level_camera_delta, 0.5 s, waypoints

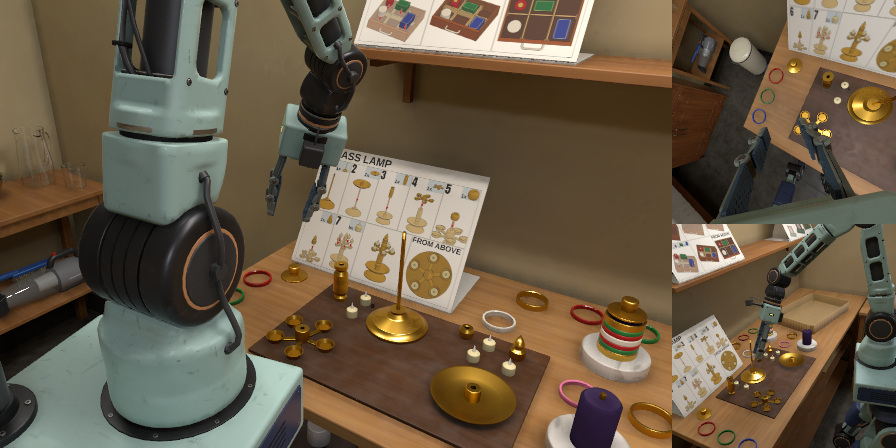R -70 345 850, -26 91 33, 97 23 12, 51. Base. Camera 624, 1 41 91, 100 -2 0

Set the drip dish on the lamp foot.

R642523481493565475492 B500500500
